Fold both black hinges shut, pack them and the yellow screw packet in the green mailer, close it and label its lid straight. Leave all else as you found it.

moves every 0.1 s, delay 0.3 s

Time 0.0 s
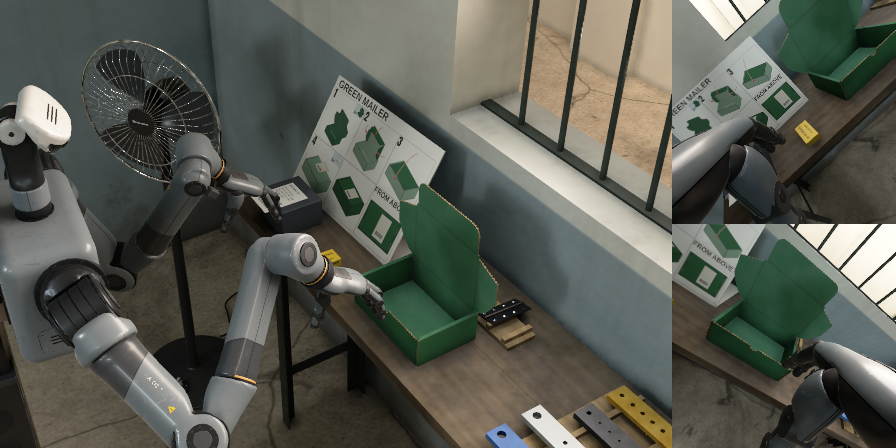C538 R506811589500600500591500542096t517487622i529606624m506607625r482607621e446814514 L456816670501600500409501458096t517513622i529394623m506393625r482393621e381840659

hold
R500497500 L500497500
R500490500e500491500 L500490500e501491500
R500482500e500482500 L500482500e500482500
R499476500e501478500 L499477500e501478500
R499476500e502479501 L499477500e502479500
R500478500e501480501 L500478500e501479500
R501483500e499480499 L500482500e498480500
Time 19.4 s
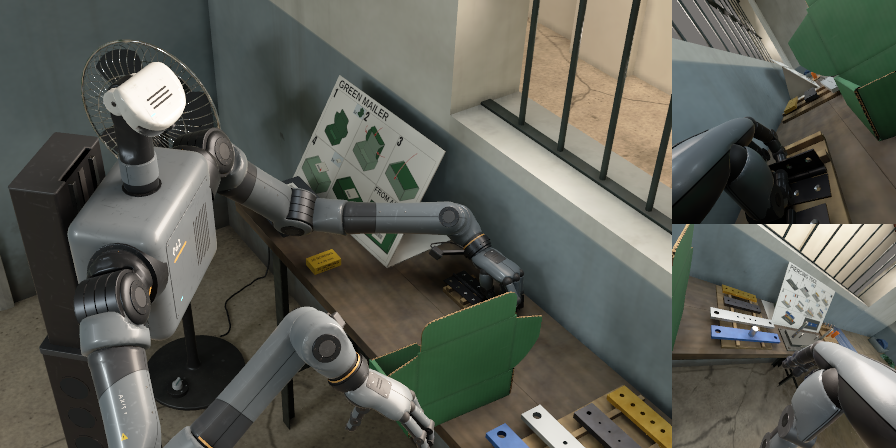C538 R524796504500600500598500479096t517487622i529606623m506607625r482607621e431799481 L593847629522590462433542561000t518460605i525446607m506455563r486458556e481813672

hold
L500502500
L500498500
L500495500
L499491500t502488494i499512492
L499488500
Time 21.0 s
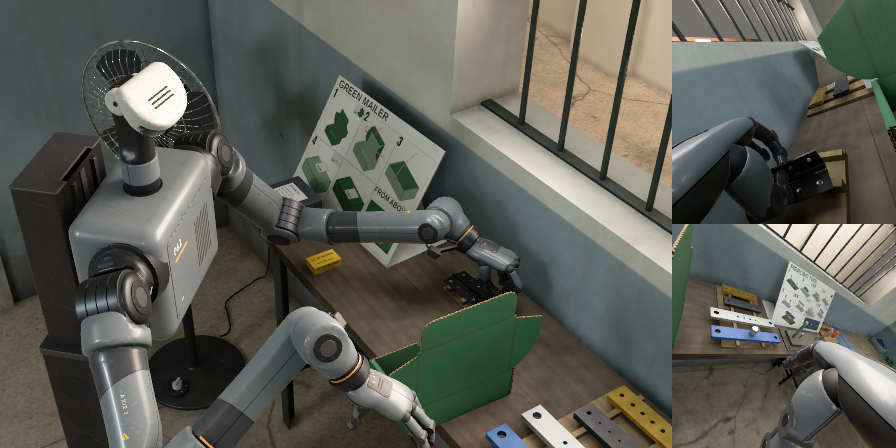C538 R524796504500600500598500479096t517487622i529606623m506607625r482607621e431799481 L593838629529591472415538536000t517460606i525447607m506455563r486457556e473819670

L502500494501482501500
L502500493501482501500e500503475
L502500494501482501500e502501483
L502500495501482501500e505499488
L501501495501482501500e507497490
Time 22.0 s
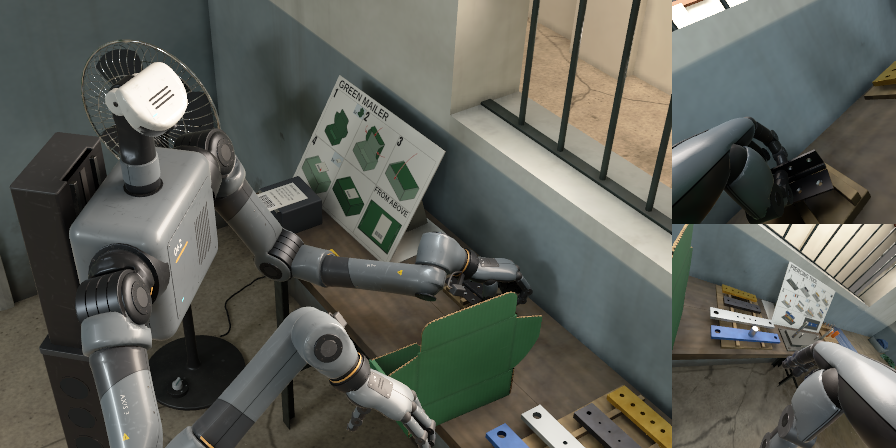C538 R524796504500600500598500479096t517487622i529606623m506607625r482607621e431799481 L595838624536593498410535475000t517460606i525447607m506455563r486457556e473823648

L501501496500482501500e517488492
L501501497500482501500e518487491
L501501497500483501500e519485490
L502501496500483501500e519483488
L501501497500483501500e518482487
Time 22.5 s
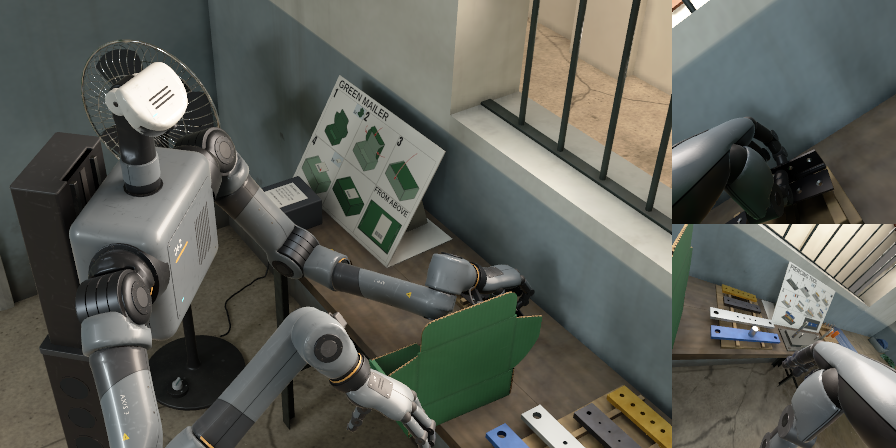C538 R524796504500600500598500479096t517487622i529606623m506607625r482607621e431799481 L596839622533594509423532446000t517460606i525447607m506455563r486457556e481818644

L500500498500490501500
hold
hold
hold
L500502499500504500500e499502508
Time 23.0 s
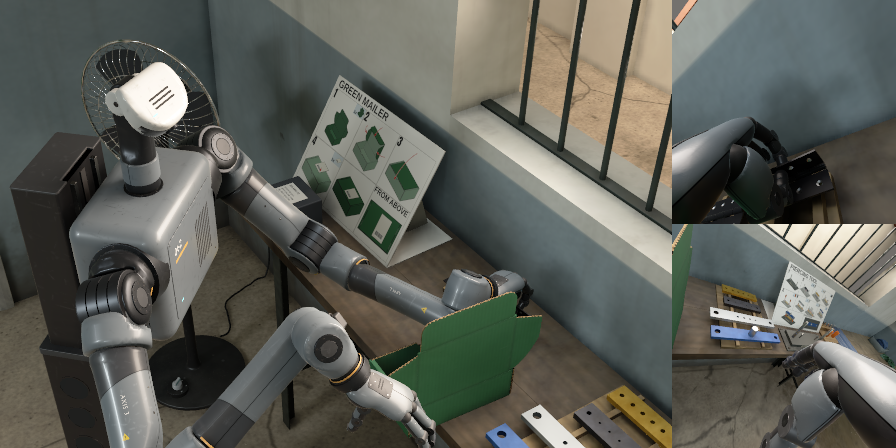C538 R524796504500600500598500479096t517487622i529606623m506607625r482607621e431799481 L597840621528594518441532426000t517460606i525447607m506455563r486457556e490810638

L500504498500508500500t502489495i499512493
L500505499500510500500t502490495i499511493
L499504499499510500500
L499504500i499510493
L500504499500502500500t502490495
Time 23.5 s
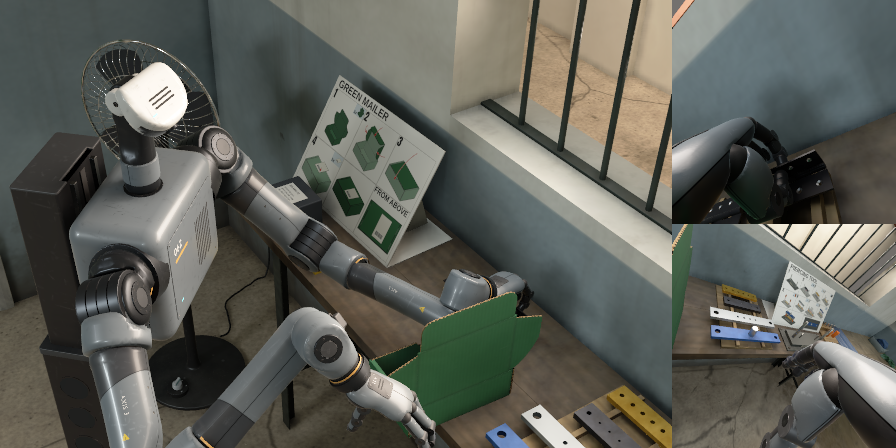C538 R524796504500600500598500479096t517487622i529606623m506607625r482607621e431799481 L597841621528594517437531429000t517460606i525447608m506455563r486457556e489811641

L500504499
L500503500t501493496i499508495
L499502500t501498499i500503499
L497502500501499501500t500501500i500499500
L497502500501499502500t500502500
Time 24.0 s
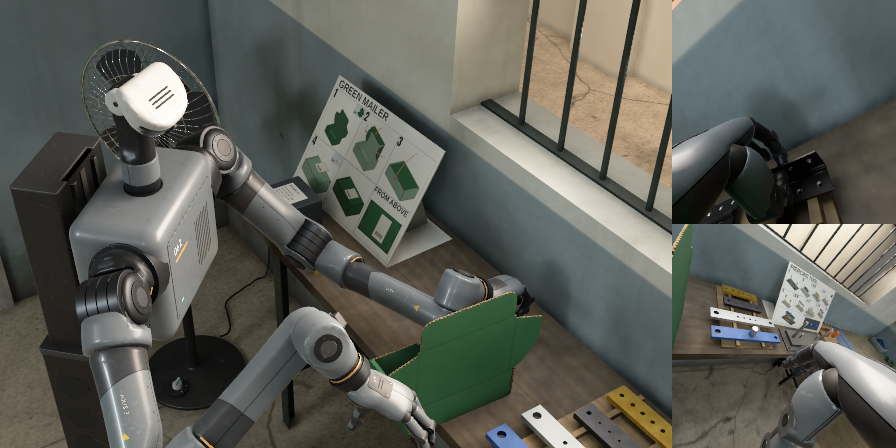C538 R524796504500600500598500479096t517487622i529606623m506607625r482607621e431799481 L597843620530595514430531436000t517460607i524447608m506455563r486457556e487813644

L498501500501499502500t500502500i500498500
L498501500501499502500t500503500i500498500
L497500500i500498500
L497499499501500501500t500508501i501491500m500501504r500501503
L497499499t500513501i502484500m500500506r500502506
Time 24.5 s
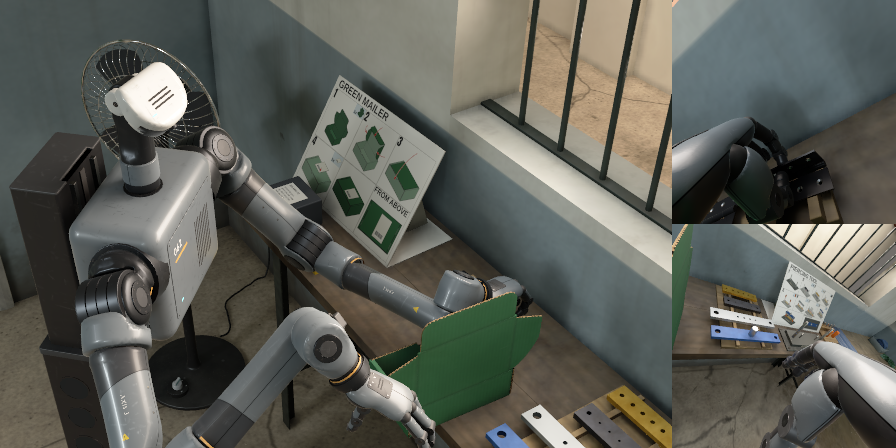C538 R524796504500600500598500479096t517487622i529606623m506607625r482607621e431799481 L596844620528595515430531435000t517462607i525446608m506455563r486457556e487813643

L497499499t500518501i502481500m500500506r500502508
L497500499t500515501i501486501m500500506
L497500499499500501500m500500505r500500505
L496500499t500504500m500501504
L496500499m500500504r500500502
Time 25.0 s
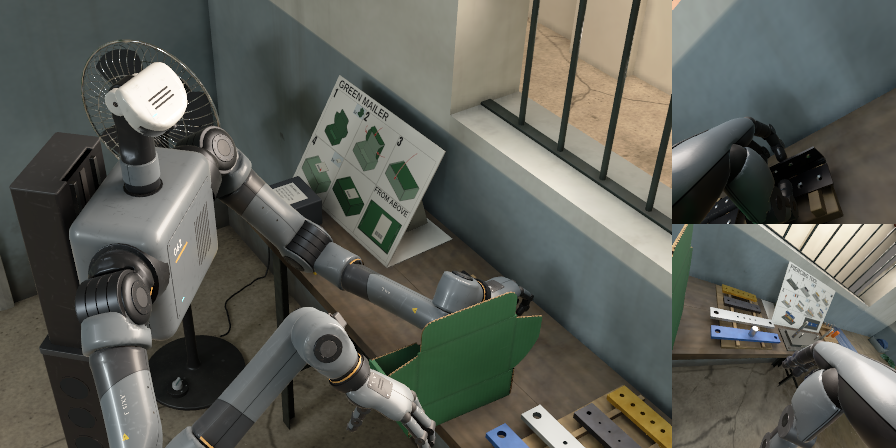C538 R524796504500600500598500479096t517487622i529606623m506607625r482607621e431799481 L594844620526595516430530435016t517475608i526430608m506456568r487459561e487814643

L497500499
L499503499500500499500m500500503
L500506500501500498500
L500509501502500498500
L501511502502500498500t501497500i500503500m500500501
